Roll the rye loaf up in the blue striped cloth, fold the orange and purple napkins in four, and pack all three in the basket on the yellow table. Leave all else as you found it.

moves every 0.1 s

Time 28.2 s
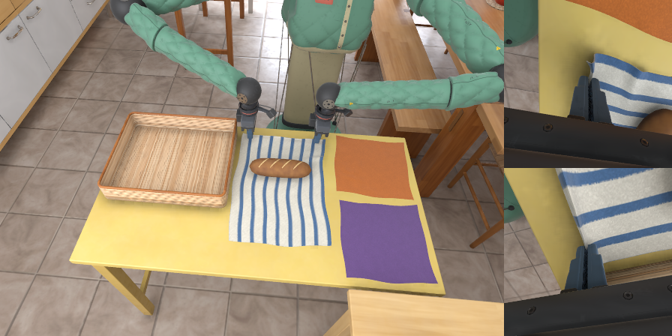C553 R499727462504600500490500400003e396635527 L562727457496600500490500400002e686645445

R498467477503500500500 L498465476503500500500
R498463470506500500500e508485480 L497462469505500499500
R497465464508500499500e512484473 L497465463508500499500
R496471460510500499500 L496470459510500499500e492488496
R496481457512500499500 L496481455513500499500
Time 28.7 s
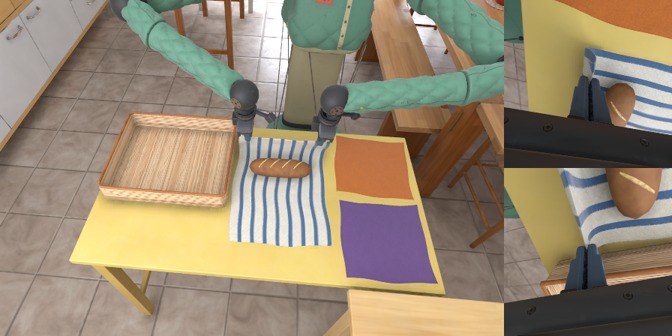C553 R498712446505599511490512401003e400628518 L560712440498599512491512401002e685636444

R496488455513500499500 L495488453514500499500
R496502456515500499500 L496504455515500498500
R496510458516500499500 L496513457515500498500
R497519467515500499500 L497521466514500498500e468521494
R498524474513500499500 L498526474512500499500
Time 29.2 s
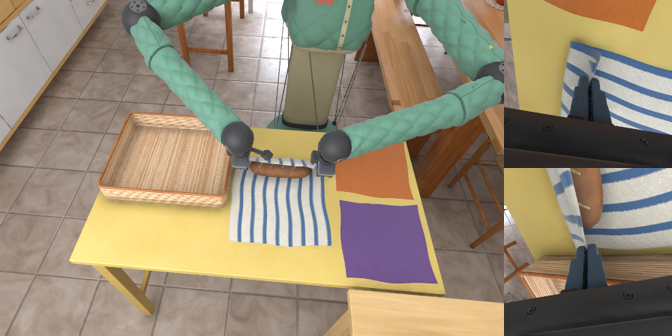C553 R495716421507591541491541409003e414630497 L558716415501591541491541409002e674641441

R499523482510500499500 L499525482510500499500
R500520488508500499500 L500522488508500499500
R500511494 L500513494
R500503499 L501504499501500500500
R500498501
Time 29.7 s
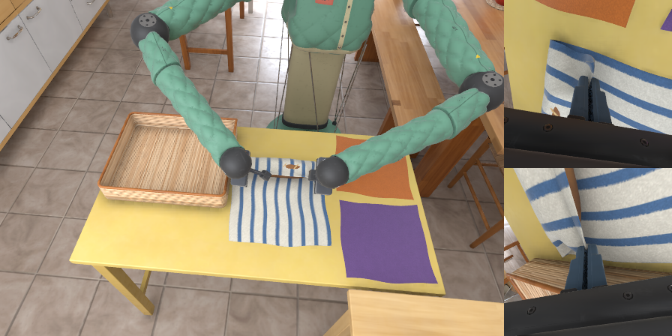C553 R495724416508587549492550414003e422636490 L557724410501587550491550414002e667649441

hold
L501499500
hold
hold
R500498500500500500534 L501498500500500500534
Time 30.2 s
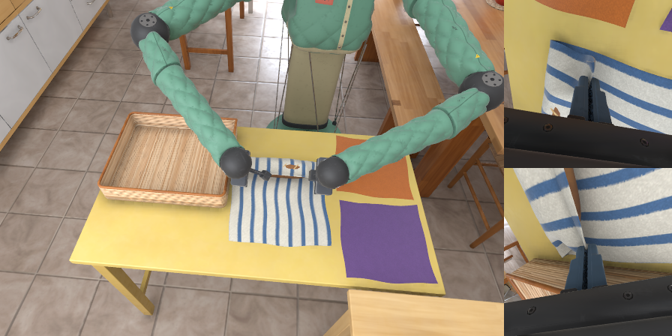C553 R495724416508587549492550414003e422636489 L557724410501587550491550414002e667649441

L501498500
R501497500 L501498499
R501496498 L501497499499500500500
R500488494498500501500 L500489495498500500500
R499480488496500501500 L499481489496500500500
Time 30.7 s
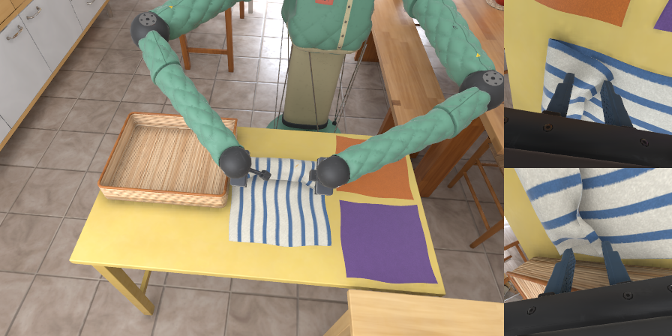C553 R495721414508588547491548413037e422635489 L557721408501588548491548413036e667648441

R498476474491500501500e509489489 L498476475491500501500e489484496
R497478459486500502500 L497476461486500502500e487479495
R495485444481500502500 L495484447481500502500e482483495
R494494435479500502500 L493494437478500503500e477490495
R493500433478500503500 L492499434478500503500e475494496
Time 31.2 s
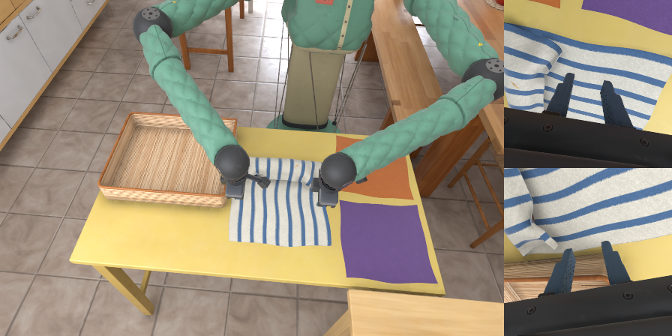C553 R492714387506598520490521403037e426630485 L554714382498598520490520403036e662638438

R493503434479500503500 L494502434479500502500e473499497
R494512443484500502500 L495512444484500502500e470510498
R496521454489500502500 L496521455489500501500e467518499
R497527467 L497526468e465523500
R499524478 L498524479e468522501
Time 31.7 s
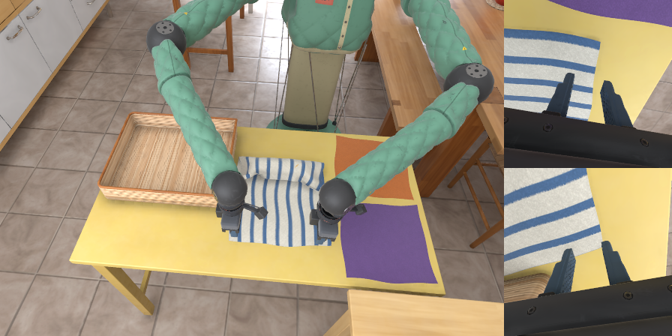C553 R490722363503600501490501400037e437634476 L552722358497600501490501400036e651640437

R500513490 L499514490e476515501
R501504499
R501497501499500500500
hold
hold
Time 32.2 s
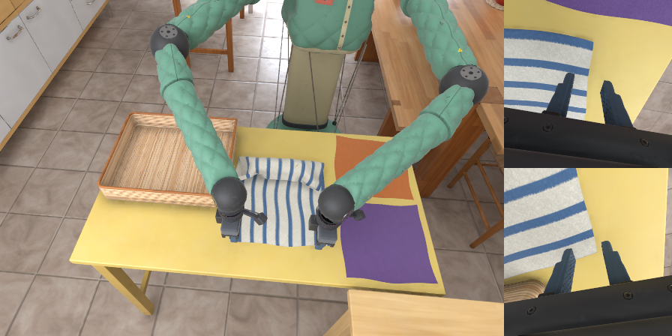C553 R490726360503600500490500400037e439636474 L552726355497600500490500400036e648642437

hold
R501500500 L501500500
hold
L501499502
hold
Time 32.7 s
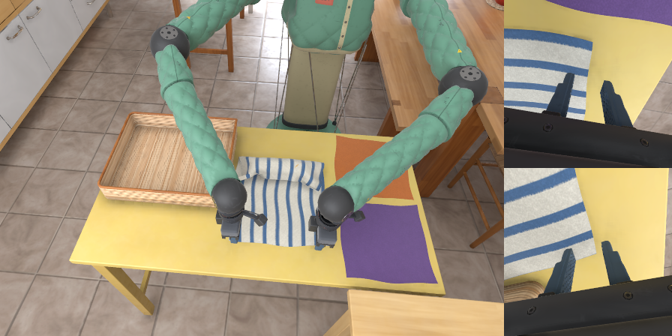C553 R490726360503600500490500400037e440637474 L552726355497600500490500400036e648642437

hold
hold
R504505501 L507502506
R507512502 L512507511
R508514502 L510512509
R506511502 L505514504
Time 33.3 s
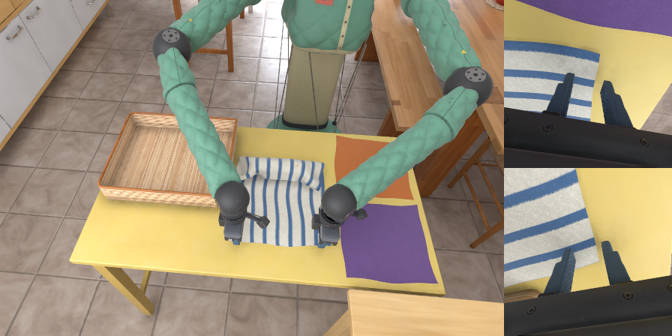C553 R491730360503600500490500400037e441639473 L555729358497600500490500400036e652644438

R502509501 L500513502
R500506501 L500508501
R501502501 L501503501
hold
R501502501
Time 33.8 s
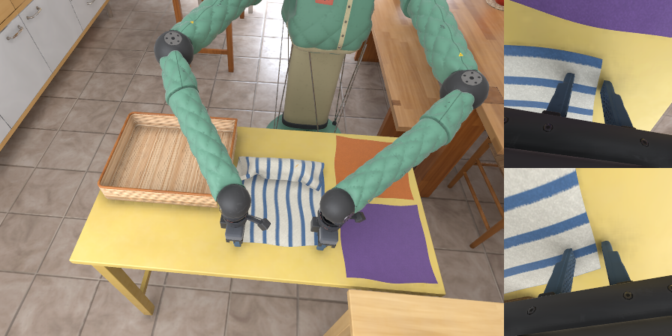C553 R492733360503600500490500400036e442641473 L555734358497600500490500400036e651647438

hold
R501502502500500500463 L502501501500500500464
R501502503 L502501503
R501502505 L502501505
R501502506499500500500 L502501506
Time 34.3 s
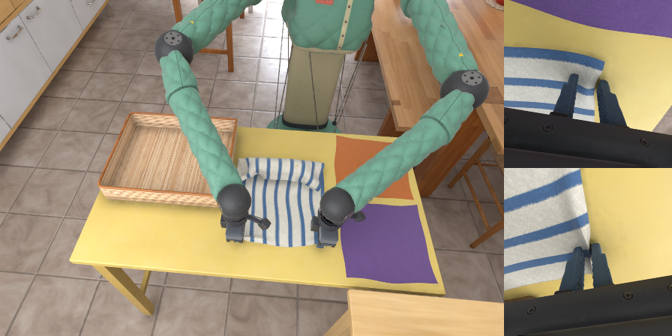C553 R492733361503600500490501400003e442641473 L555734359497600501490500400016e651647438

R501502506 L502501505
R501502506 L502501505
R501502506 L502501506
R501502507 L502501507
R502501507 L502501507
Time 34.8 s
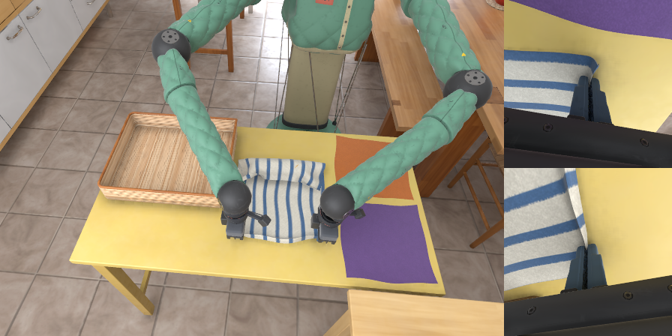C553 R492733363503600499490500400002e439640474 L555734361497600500490500400002e654646438

R501500505 L502499505e494503501
R501498503 L502497502
R501494502 L501493501
R501490502 L501489501
R501490502
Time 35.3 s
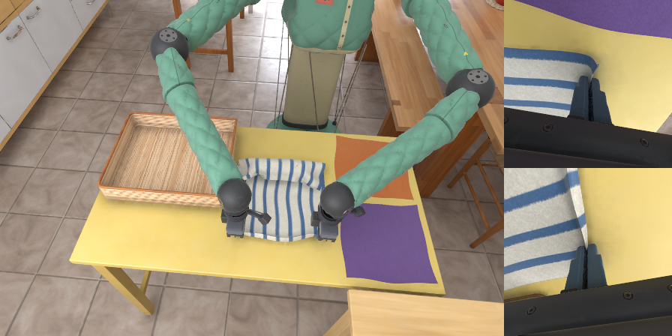C553 R492732364503600500490500400002e438639475 L555732362497600500490500400002e655645438

hold
L501498502
hold
hold
hold
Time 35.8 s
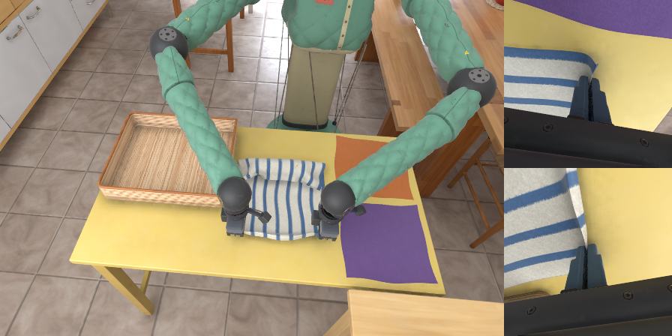C553 R493731364503600500490500400002e438639475 L555731362497600500490500400002e655644438

L501497501
R500497502
hold
R501497501 L501498502
hold
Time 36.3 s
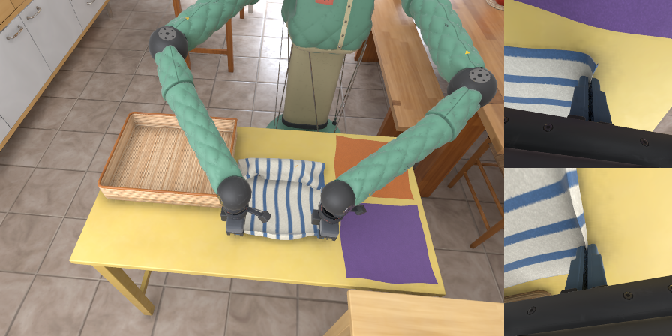C553 R492731364503600500490500400002e438638475 L555731362497600500490500400002e655644438

R501498501
hold
R501492505 L502493504
R502479511 L502482510
R503464519 L503468517e508487500
R504452527 L504457525499500501500e513480499
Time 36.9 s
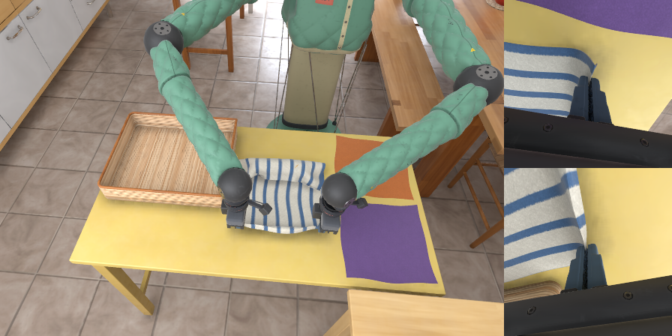C553 R493723368503600499490499400002e433634478 L555724366497600500490500400002e660640438

R504449533499500500500 L505453531498500501500
R505449539497500500500e477477520 L505454536497500500500
R506454544496500501500 L506458540497500500500
R506458546495500501500 L506462542496500500500
R506465549495500501500e489495512 L506467545494500501500e521484505
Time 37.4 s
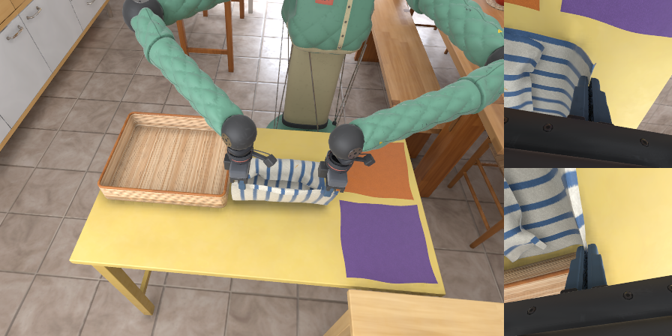C553 R495699389502600492490492401002e418621493 L558702385496600493490493401002e675627441

R507473553494500501500e476492531 L506474549493500501500e521486505
R507483557492500500500e475494535 L507483552493500501500e519490505
R507492559491500500500e476501536 L507493553492500501500e517495505
R507501556491500501500e480506532 L506501551491500501500
R507512552491500501500e482510529 L506511548491500501500
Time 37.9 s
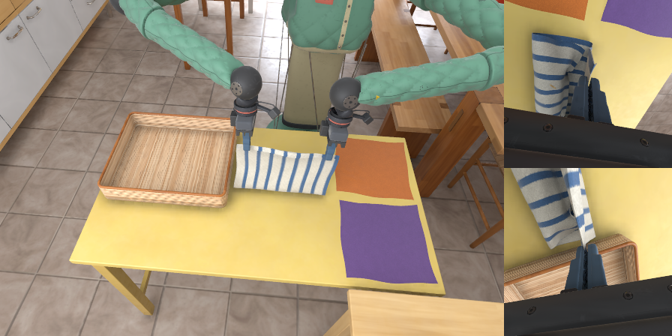C553 R498691418501597477490477403002e403619513 L560694412494597478491477403002e687620445

R506521549492500501500e485514526 L506519545491500501500
R506525546491500501500e487514524 L506522542491500501500
R506530544491499501500 L506528541492500500500
R506526538492499501500 L505525534493500500500
R505531535494500501500 L504529532493500501500
